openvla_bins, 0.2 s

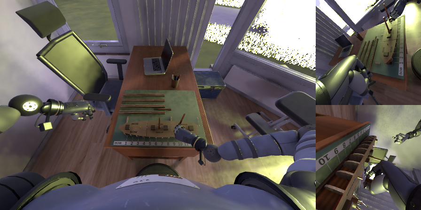R 131 135 639, 0 -45 89, -100 -1 -1, 2, tips 16 35 124, 16 61 125, 7 44 66, -10 42 59, -22 41 53. L -349 68 544, 0 58 82, -77 52 -37, 0, tips 21 -44 81, 17 -48 125, 6 -43 75, -10 -40 66, -22 -39 59. Base. Head 0 54. Camera 737, 0 -58 -82

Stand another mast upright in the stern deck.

126 132 130 133 136 127 0 128 128 128 128 128 128 128 128 128 128 128 128 128 128 128 128 128 128 128 128 128 0 128 128 128 128 128 128 128 128 128 128 128 128 128 128 128 128 128 128 128 128
